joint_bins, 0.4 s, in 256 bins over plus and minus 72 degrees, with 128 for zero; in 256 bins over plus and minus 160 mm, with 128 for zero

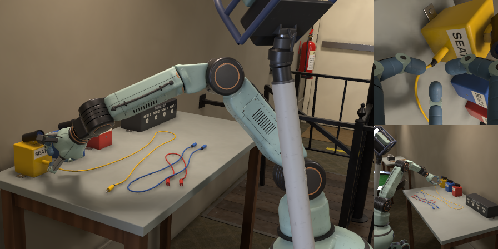R joints -42 24 80 -64 48 134, 623 321 875, 73 -13 -67, 31 -82 49, 28, tips 0 -22 133, 19 11 133, -19 11 133. Torso joints 27. Base. Camera -238 1186 1336, 43 -86 -27, -88 -46 5

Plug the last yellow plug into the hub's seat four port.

128 126 113 160 149 71 51 128 128 128 128 128 128 128 128 128 128 128 128 128
